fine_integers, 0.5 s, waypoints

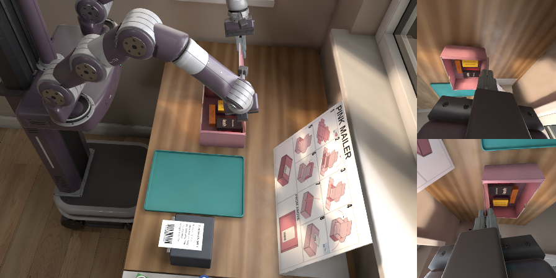R 572 -145 909, 15 50 -85, -98 -5 -20, 7. L 571 106 923, 19 -31 -93, 98 0 20, 2. Base. Camera 472 -904 1766, 0 60 -80, 100 5 4
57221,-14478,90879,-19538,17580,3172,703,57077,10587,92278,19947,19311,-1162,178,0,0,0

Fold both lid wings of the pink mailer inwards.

57218,-14568,90783,-19509,17599,3127,0,53633,9082,91624,10303,24642,-631,0,-2,10,0
